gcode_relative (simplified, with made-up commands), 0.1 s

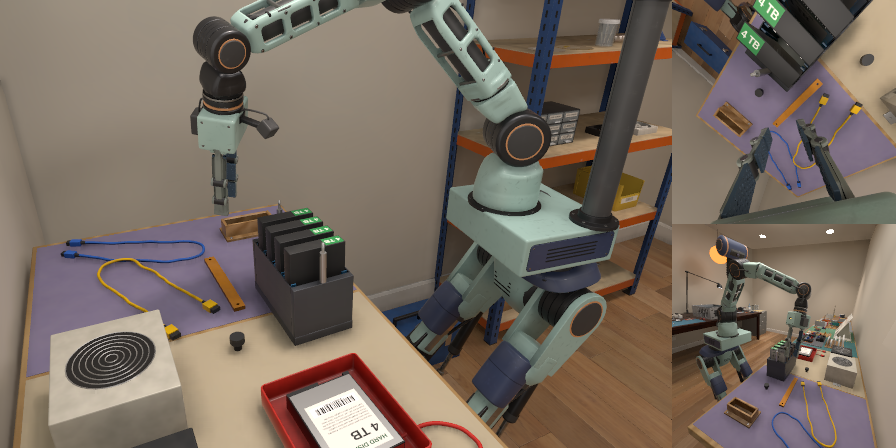R 599 -66 200, 2 -26 -96, 41 88 -23, 46. Base. Camera 696 808 569, -30 -84 -44, -94 33 1

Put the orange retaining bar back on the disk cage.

G91 G1 X4.0 Y-4.3 Z-12.8 A3.0 B-1.3 C-10.3 S45.5
